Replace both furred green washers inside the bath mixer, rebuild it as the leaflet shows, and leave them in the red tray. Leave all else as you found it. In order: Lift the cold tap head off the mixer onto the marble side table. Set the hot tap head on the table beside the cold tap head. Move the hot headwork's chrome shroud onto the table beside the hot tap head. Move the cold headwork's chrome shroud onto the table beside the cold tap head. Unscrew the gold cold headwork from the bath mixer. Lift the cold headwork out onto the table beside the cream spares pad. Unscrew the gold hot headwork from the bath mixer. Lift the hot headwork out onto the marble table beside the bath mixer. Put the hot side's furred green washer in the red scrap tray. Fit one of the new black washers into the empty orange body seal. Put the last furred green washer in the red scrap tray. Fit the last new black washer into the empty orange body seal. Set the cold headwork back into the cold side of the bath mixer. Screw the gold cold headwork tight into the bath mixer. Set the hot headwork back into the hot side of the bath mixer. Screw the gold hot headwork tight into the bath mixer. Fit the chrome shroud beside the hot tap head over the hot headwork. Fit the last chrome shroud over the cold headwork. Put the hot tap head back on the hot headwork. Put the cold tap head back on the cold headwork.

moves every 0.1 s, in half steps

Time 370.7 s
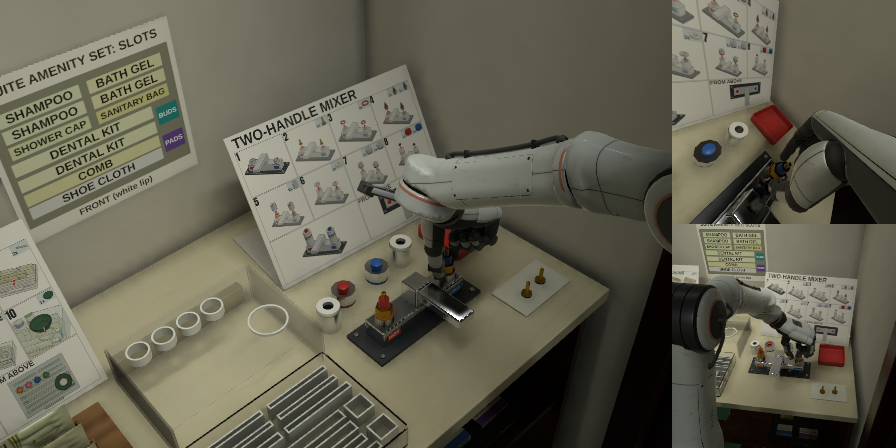C540 R536718485499600501559500581022t522537676i522597678m509562605r486557594l470555585e581609384

R500502498498596496500
R500504498496598498500t500502500i500498500
R502504498496600498500t500501500i500499500
R502502498496600498500t499500500
R500502498496586498500t499503500i499496500
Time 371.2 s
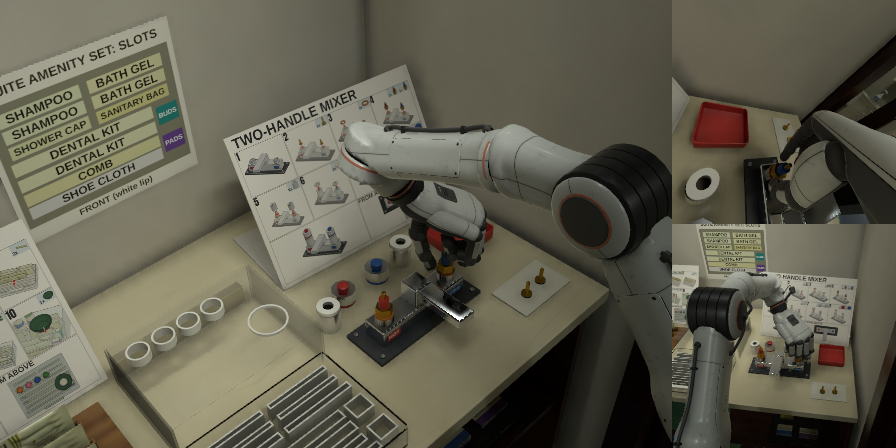C540 R536718486500600502600500501020t522538676i522596678m509562605r486557594l470555585e566624403

R500502498496568500500
R500502498496538500500t500504500i500495500
R502502496498514502500t500503500i500495500
R502502496498502502500t500503500i501495500
Rt500503500i501495500
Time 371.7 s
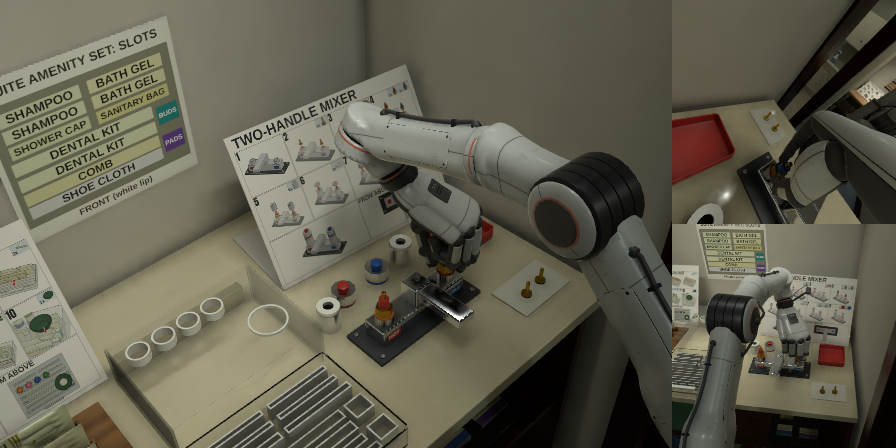C540 R535719485500600501595500468012t521543676i522589678m509562606r486557594l470555585e563631411

Rt500499500i501495500
Rt500501499i500497499
R500498498500496500500t501509498i501491497m500500497r500501497l500501498
R502498500500476500500t501517496i502484495m500499495r500500496l501500496
R502498500500452500500t502519495i503482494r500500496l501501496
